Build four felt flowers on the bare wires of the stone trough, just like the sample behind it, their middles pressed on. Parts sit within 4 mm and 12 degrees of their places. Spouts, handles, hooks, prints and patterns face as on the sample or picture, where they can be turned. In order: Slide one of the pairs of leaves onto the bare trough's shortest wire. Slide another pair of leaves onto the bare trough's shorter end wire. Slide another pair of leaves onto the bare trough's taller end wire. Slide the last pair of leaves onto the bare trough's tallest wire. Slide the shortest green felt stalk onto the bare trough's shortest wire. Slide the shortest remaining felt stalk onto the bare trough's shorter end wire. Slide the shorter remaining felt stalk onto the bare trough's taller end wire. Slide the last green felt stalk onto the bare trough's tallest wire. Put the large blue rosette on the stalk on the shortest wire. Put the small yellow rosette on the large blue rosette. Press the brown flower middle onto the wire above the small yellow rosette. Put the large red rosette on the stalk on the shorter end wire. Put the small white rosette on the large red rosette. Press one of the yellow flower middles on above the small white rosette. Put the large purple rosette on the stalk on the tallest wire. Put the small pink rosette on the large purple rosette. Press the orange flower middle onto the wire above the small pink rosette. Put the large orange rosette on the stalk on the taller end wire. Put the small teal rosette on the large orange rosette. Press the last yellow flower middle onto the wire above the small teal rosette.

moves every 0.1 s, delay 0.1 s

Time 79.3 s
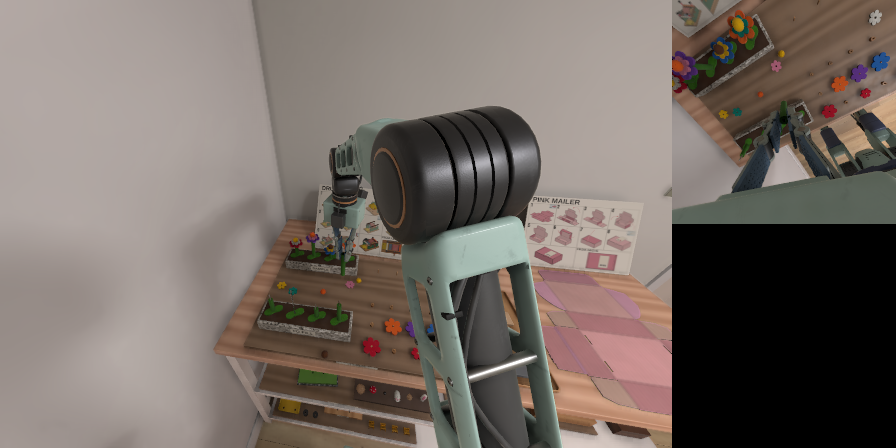C536 R502615367500600501592500461013e521519284

R451486478
R451488478
R453491479
R460495482
R468500485
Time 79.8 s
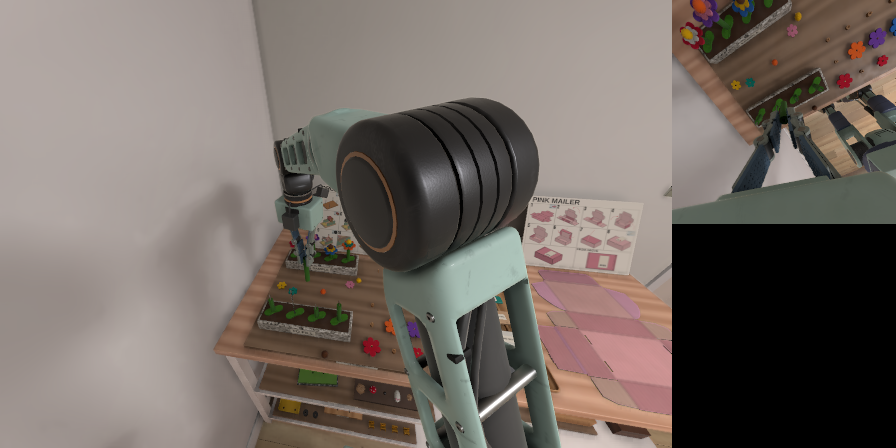C536 R476608354500600501592500461013e514518277

R479506490
R490509496
R497508499
R500505500
hold
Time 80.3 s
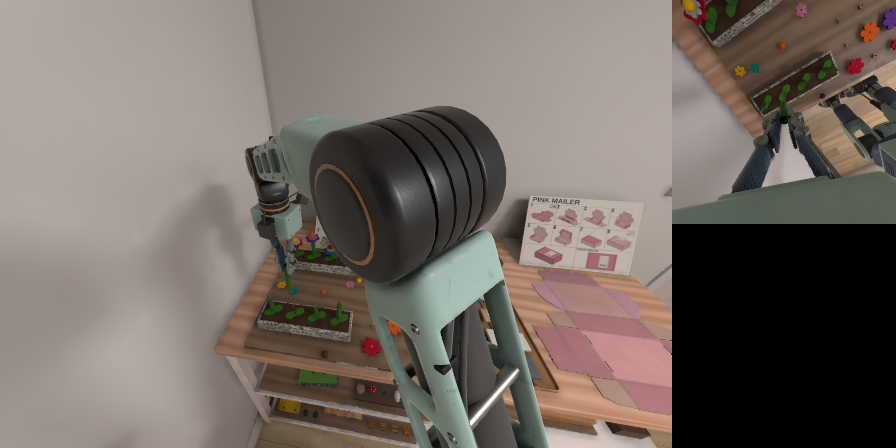C536 R466611349500600501592500461013e511519276

hold
R500500500
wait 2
R500502500
R500504500
R500505500
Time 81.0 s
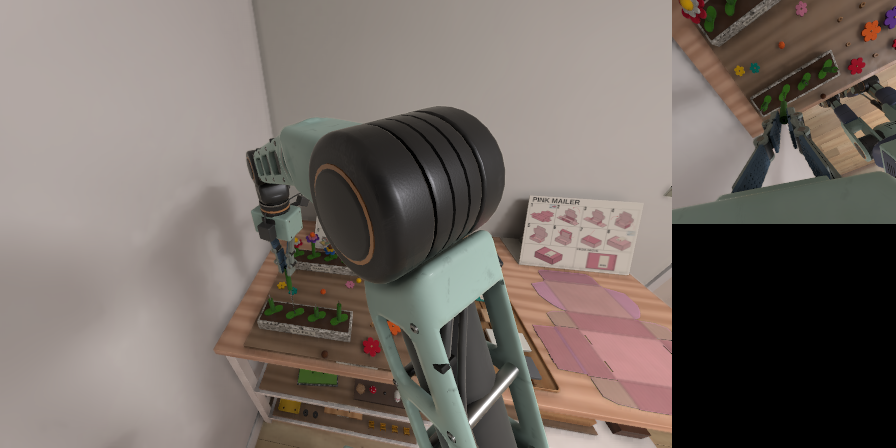C536 R466612349500600501592501461013e511519276

R500505500
R501505500
R501505500
R500503500
hold
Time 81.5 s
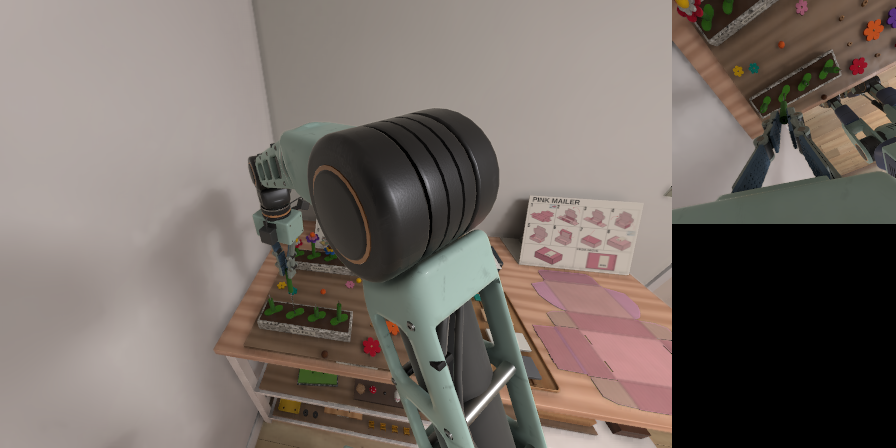C536 R466615349500600501592501461013e511519277

hold
hold
R500507500e495501499
R500515500
R500524500
R501531500
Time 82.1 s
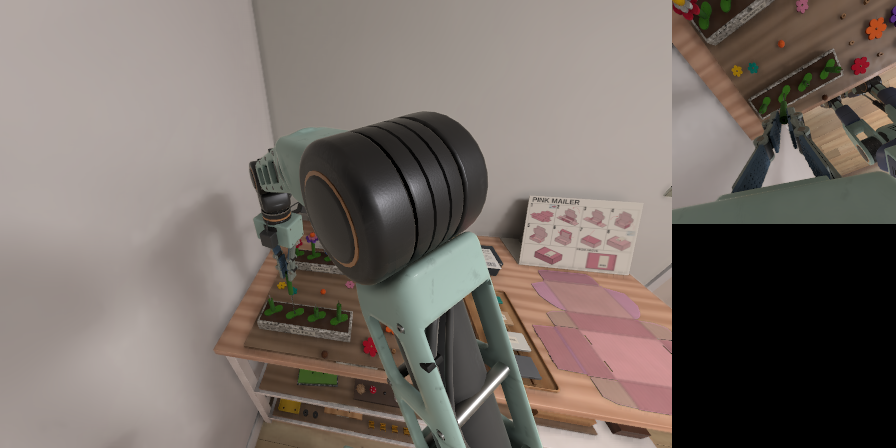C536 R466618349500600501592501461013e509520277

R500535500
R500534500
R500531500
R500527500
R500519500
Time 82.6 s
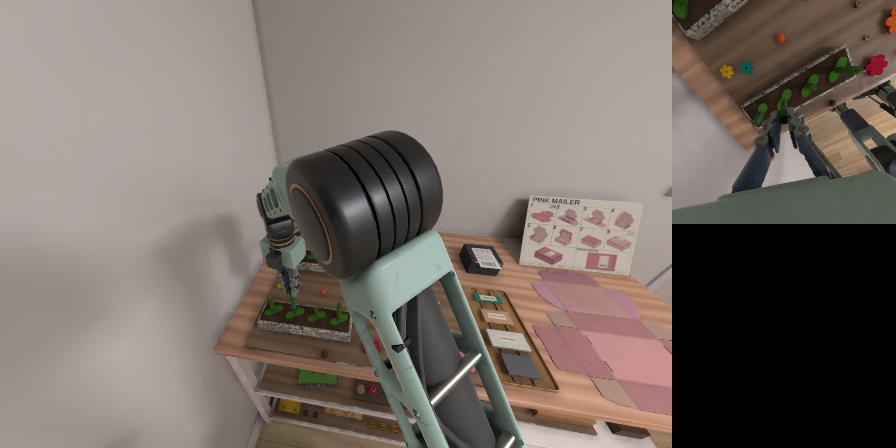C536 R466636349500600501592500461013e505524282

R500511500500501500510
R500505499
hold
hold
hold
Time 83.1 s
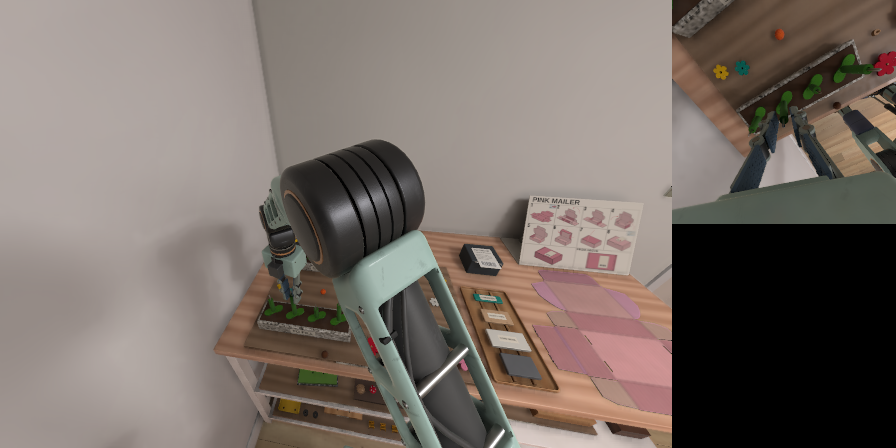C536 R466642349500600501592500461023e504526283

hold
hold
hold
hold
R500493500
R500485500
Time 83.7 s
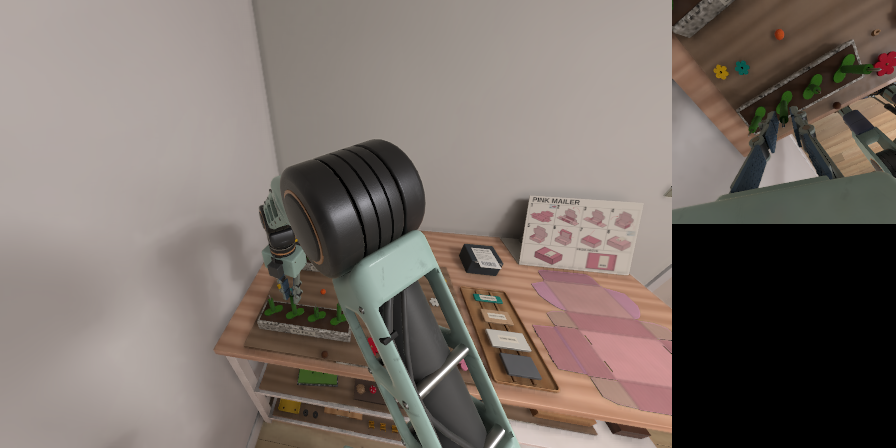C536 R466641349500600501592500461023e504526283

R500476500
R501471500
R506476500500502500500
R513483499500504500500
R528492497500509500500
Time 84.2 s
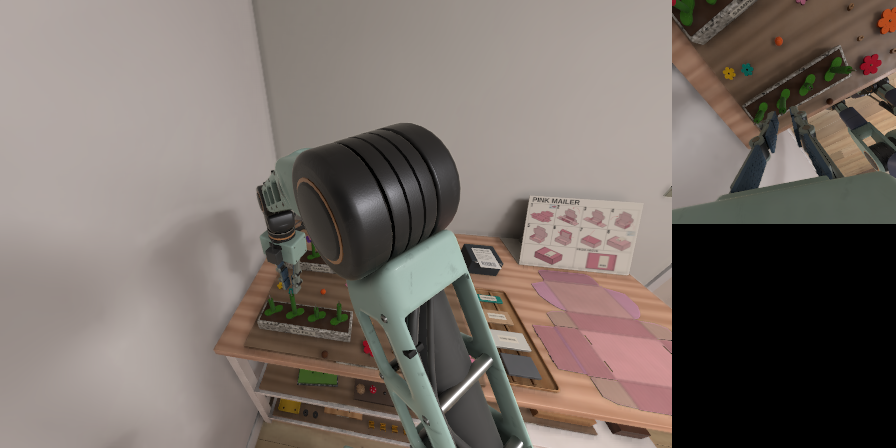C536 R468629349500600501591501459023e507522280

R542498496500515500500
R551503495500518500500
R553507495499518500539
R554509494499518500500
R555511494500519499500
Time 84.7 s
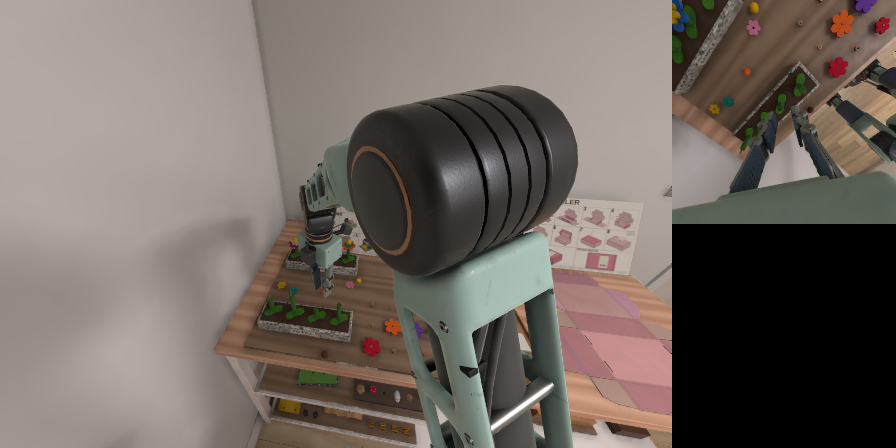C536 R493630347499600501575501434031e517516275

R554511495500519499500
R554512495500519499500
R553513495500518500500
R552514494500518500500
R553515495500518499500
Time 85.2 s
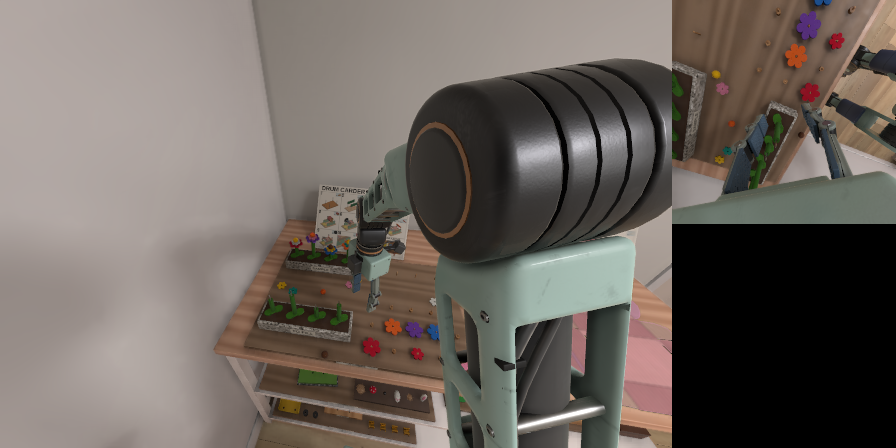C536 R523636345500600501548501412062e525514273

R551516495500518499500
R551517495500518499500
R552517495500518499500e507506516
R552518495500518500500e508508519
R551520496500517500500
